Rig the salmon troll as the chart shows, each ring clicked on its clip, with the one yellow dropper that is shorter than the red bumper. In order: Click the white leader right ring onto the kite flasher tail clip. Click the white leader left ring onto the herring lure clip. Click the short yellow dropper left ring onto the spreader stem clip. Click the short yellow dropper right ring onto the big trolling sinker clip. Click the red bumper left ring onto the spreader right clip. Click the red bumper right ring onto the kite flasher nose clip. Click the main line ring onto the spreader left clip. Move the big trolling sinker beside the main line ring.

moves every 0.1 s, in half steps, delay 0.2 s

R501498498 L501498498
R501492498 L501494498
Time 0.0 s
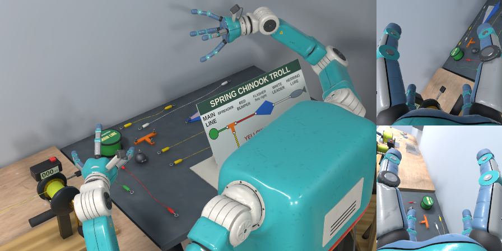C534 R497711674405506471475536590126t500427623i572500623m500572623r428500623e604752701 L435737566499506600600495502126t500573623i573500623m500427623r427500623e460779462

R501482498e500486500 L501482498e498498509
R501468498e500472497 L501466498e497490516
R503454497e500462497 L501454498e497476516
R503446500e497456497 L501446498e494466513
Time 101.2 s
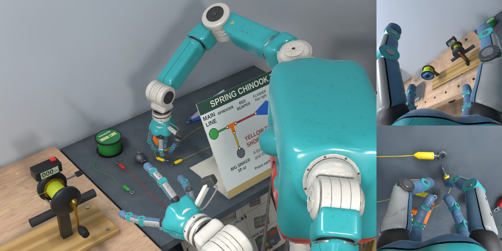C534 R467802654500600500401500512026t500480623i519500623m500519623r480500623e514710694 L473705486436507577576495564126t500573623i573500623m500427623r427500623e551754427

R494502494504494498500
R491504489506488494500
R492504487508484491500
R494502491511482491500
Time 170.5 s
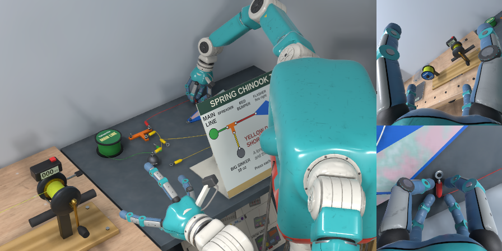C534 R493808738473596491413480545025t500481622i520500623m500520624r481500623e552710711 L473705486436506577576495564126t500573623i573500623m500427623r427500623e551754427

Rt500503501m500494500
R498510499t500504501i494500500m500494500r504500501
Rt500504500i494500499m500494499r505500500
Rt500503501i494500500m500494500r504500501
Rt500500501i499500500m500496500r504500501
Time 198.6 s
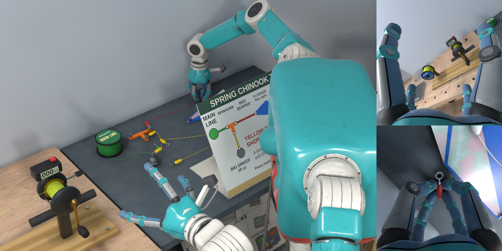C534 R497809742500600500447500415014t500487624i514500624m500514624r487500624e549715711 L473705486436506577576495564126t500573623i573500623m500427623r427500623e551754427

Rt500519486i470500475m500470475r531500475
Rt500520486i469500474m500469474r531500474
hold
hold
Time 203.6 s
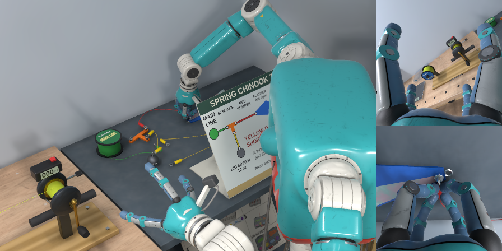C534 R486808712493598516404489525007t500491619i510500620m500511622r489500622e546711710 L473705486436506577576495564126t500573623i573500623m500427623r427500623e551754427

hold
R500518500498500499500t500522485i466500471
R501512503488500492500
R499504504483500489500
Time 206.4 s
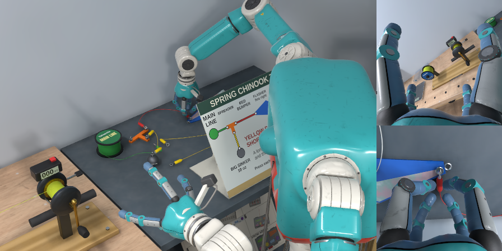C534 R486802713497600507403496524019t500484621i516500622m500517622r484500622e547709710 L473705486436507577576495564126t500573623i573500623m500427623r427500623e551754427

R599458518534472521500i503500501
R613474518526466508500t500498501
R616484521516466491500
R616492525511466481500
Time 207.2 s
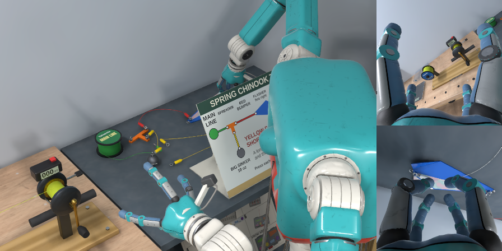C534 R527790722486595528403492476026t500480623i520500623m500520623r480500623e577682705 L473705486436507577576495564126t500573623i573500623m500427623r427500623e551754427

R568504517481482485500
R554504517477486487500
R549508516476486489500
R549520514472484491500
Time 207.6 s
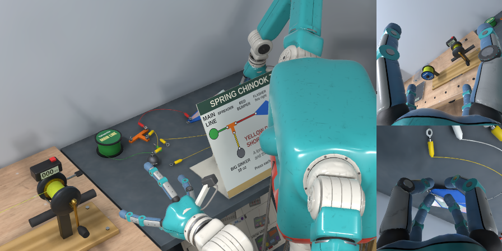C534 R545791726493598519408502460026t500480623i520500623m500520623r480500623e581675701 L473705486436506577576495564126t500573623i573500623m500427623r427500623e551754427

R544532510471484493500
R525536505479488495500
R509530501488492499500
R503516499
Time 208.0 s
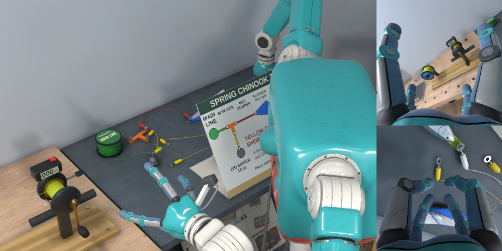C534 R555796728499600500413499451026t500480623i520500623m500520623r480500623e581679702 L473705486436507577576495564126t500573623i573500623m500427623r427500623e551754427

R500504500498498499500
hold
R500498500
R503500499
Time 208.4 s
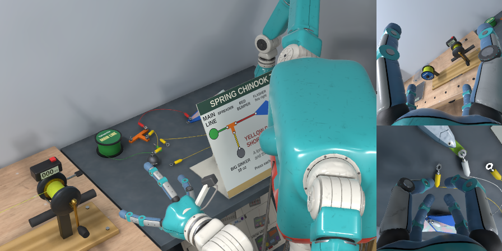C534 R555800728499600496415497448026t500480623i520500623m500520623r480500623e580682705 L473705486436506577576495564126t500573623i573500623m500427623r427500623e551754427

R504510501499496502500
R505522503499492502500
R502526504
R503524502
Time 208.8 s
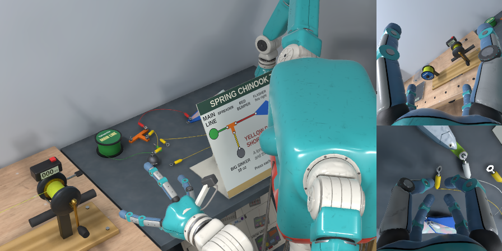C534 R556802728499600496416496447026t500480623i520500623m500520623r480500623e579683705 L473705486436506577576495564126t500573623i573500623m500427623r427500623e551754427

R503520499
R501516498
R501512498
R500508500
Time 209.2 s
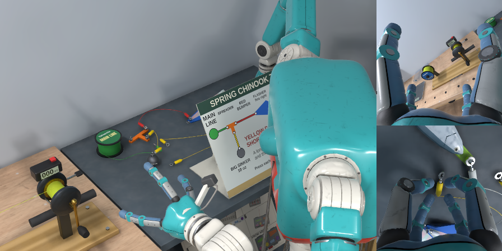C534 R556807728499600495416496445026t500480623i520500623m500520623r480500623e577687707 L473705486436507577576495564126t500573623i573500623m500427623r427500623e551754427

R500504500
hold
hold
R498498499t500504500i496500500m500495500r504500500
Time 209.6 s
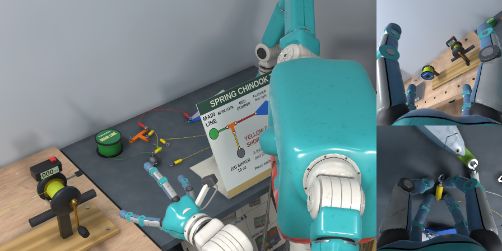C534 R556809728499600496416496445026t500480623i520500623m500520623r480500623e575689708 L473705486436507577576495564126t500573623i573500623m500427623r427500623e551754427

R497498501t500505500i495500500r505500500
R497498501498498499500t500505500i495500500m500494500r505500500
Rt500505500i495500500m500494500r506500500
R500498500500500500500t500505500i494500500m500494500r506500500
Rt500503500i499500499m500499499r500500499
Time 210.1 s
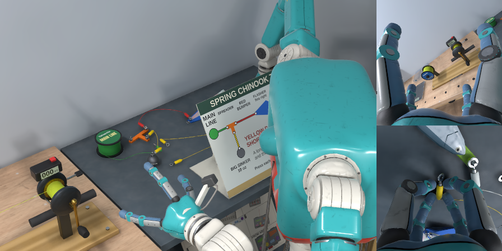C534 R555809728499600495417496445017t500485623i516500623m500515624r484500623e575689708 L473705486436507577576495564126t500573623i573500623m500427623r427500623e551754427

R500500500t500507496i488500493m500487493r512500493
Rt500514491i478500486m500477485r522500486
Rt500519487i472500480m500471479r528500480
Rt500516489i476500484m500474482r524500484
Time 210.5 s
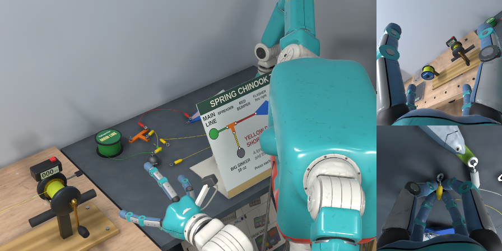C534 R555809728499600495417496445012t500488623i514500623m500513624r486500623e575689708 L473705486436507577576495564126t500573623i573500623m500427623r427500623e551754427

R504496505500498500500t500513492i478500486m500477484r523500485
R509490511500492500500t500514491i477500485m500476483r524500484
R517488518498482499500i476500484m500475482r525500483
R520490521494470494500t500515490i475500482m500474481r526500482
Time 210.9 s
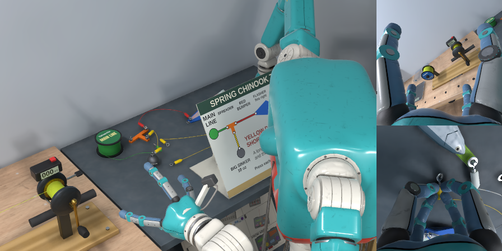C534 R556809729499600495417497444007t500491621i512500622m500511622r488500622e575689708 L473705486436507577576495564126t500573623i573500623m500427623r427500623e551754427

R516494523491460489500
R513498523487456487500
R512498522484454484500
R510498521482454483500
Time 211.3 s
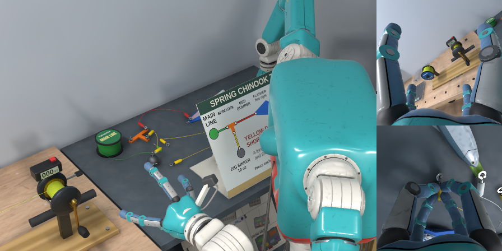C534 R559807733505600492430497429006t500491621i511500622m500511622r488500622e575689708 L473705486436506577576495564126t500573623i573500623m500427623r427500623e551754427

R507498522480456484500
R508498520477458484500
R508498520476458486500
R505498521474458485500
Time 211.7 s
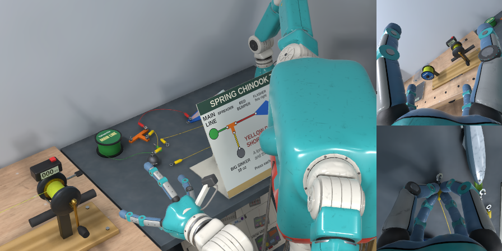C534 R561807737520596483457493410006t500491621i511500622m500511622r488500622e569695710 L473705486436507577576495564126t500573623i573500623m500427623r427500623e551754427

R507498522471460485500
R510500521470462487500
R512500522472466488500
R516500523476474486500
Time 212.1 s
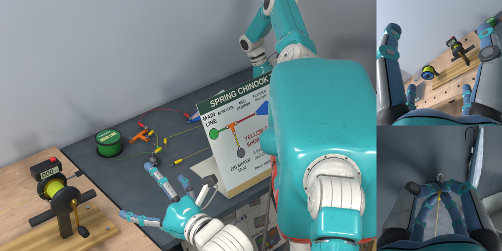C534 R563807742537589473484477404006t500491621i511500622m500511622r489500622e561704712 L473705486436507577576495564126t500573623i573500623m500427623r427500623e551754427

R520500521483484489500e488556499 Le500500500
R522502517492494494500
R518502512
R508500506
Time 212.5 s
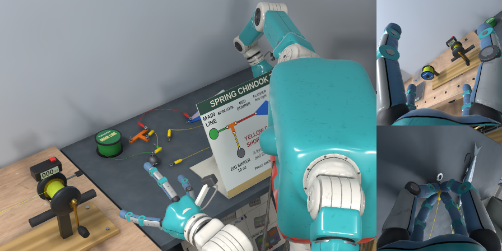C534 R567807746550580466500461408006t500491621i511500622m500511622r489500622e556716712 L473705486436507577576495564126t500573623i573500623m500427623r427500623e551754427

hold
hold
hold
hold
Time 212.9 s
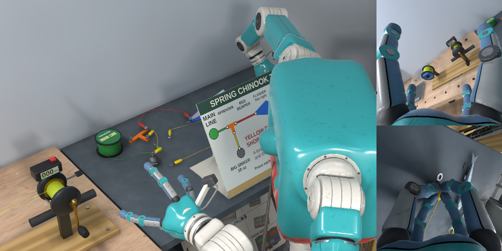C534 R569807748551579465500460408006t500491621i511500622m500511622r489500622e556719712 L473705486436507577576495564126t500573623i573500623m500427623r427500623e551754427

hold
R500500500t500512492i478500485m500476484r523500485
Rt500508495i485500491m500484490r516500491
Rt500503498i495500497m500494497r506500497
Rt500499500i501500500m500501500r499500500
Rt500498500i502500500m500502500r498500500
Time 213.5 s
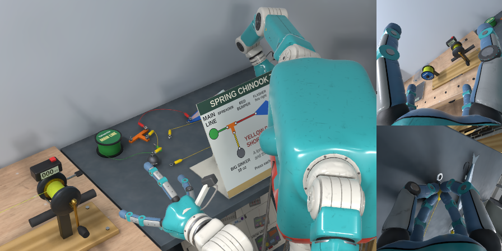C534 R569808748551579466500460408007t500491621i511500622m500511622r488500622e556719712 L473705486436507577576495564126t500573623i573500623m500427623r427500623e551754427

Rt500496500i504500500m500503500r497500500
Rt500496501m500504500
Rt500496501i503500501m500504500r497500500
Rt500496501i503500501
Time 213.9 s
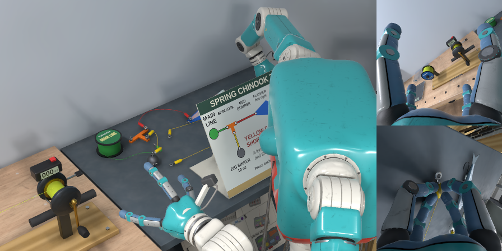C534 R569808748551579466500460408012t500488621i514500622m500513623r486500622e556719712 L473705486436507577576495564126t500573623i573500623m500427623r427500623e551754427

Rt500494501i505500501m500505500r496500500
R499492502m500504501r496500501
R495482504t500497501r496500501e509492501
R494466501502502501500e517472504
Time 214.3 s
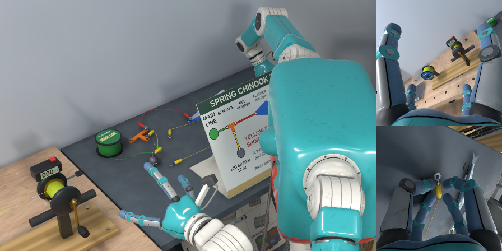C534 R569808748551579466500460408022t500482622i518500623m500518622r483500622e556719712 L473705486436507577576495564126t500573623i573500623m500427623r427500623e551754427

R497452498506504502500e521446502
R483444489522512507500e538408497
R470442477538520516500
R458452469550524526500
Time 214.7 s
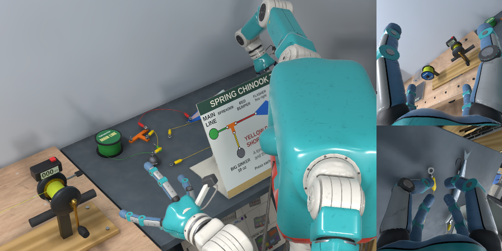C534 R568800748549581468498464407026t500480623i520500623m500520623r480500623e559713712 L473705486436507577576495564126t500573623i573500623m500427623r427500623e551754427

R449472461556526535500
R446482459555530540500
R448488460551530542500e548438468
R454492464542528538500
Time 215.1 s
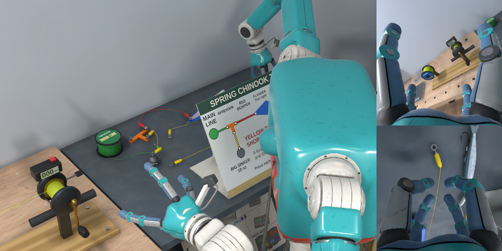C534 R557792742527596495485499401026t500480623i520500623m500520623r480500623e572689708 L473705486436506577576495564126t500573623i573500623m500427623r427500623e551754427

R458494469531526533500
R462496474524524528500
R454496469518530531500
R443496459512542532500
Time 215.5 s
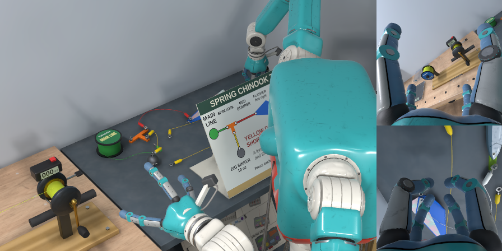C534 R547791735503598520463520409026t500480623i520500623m500520623r480500623e579678703 L473705486436506577576495564126t500573623i573500623m500427623r427500623e551754427

R432496454505552532500
R420496451498560532500
R413496446490566532500
R412496445484570530500
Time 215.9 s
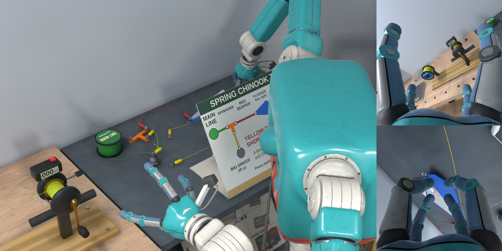C534 R534790727489595529432514428026t500480623i520500623m500520623r480500623e579678702 L473705486436506577576495564126t500573623i573500623m500427623r427500623e551754427

R413498446484568528500
R412500445482568527500
R410500444481568528500
R410500444479568527500
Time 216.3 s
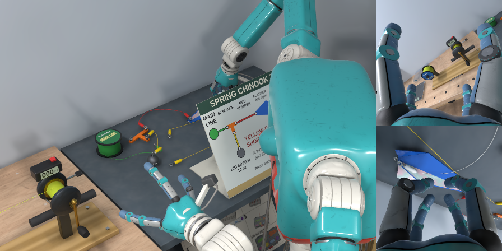C534 R515790715482595526405491469026t500480623i520500623m500520623r480500623e574685706 L473705486436507577576495564126t500573623i573500623m500427623r427500623e551754427

R408500443478568526500
R402502441475568522500
R401504440473566515500
R406506446469560496500e411548496
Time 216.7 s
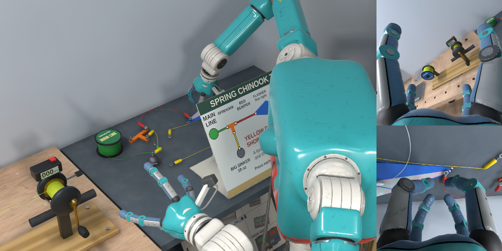C534 R495790702476595521406472521026t500480623i520500623m500520623r480500623e563694710 L473705486436507577576495564126t500573623i573500623m500427623r427500623e551754427

R417512451466552479500
R427520458470542473500
R448530467478532475500
R472532481488522485500
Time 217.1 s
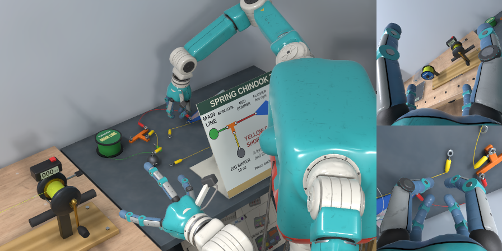C534 R475793691490599507423487563026t500480623i520500623m500520623r480500623e545705709 L473705486436507577576495564126t500573623i573500623m500427623r427500623e551754427

R492530494496514495500
R502516501
R503504502500502500500
hold
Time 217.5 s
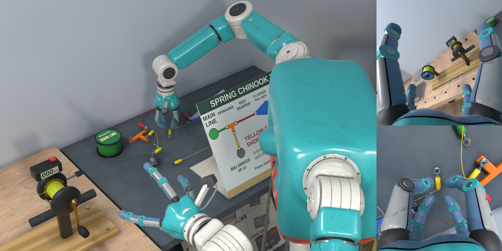C534 R470800687500600500433500574026t500480623i520500623m500520623r480500623e533713705 L473705486436507577576495564126t500573623i573500623m500427623r427500623e551754427

R500498500
R502500501
R504510505
R504520508500498500500
R503524507
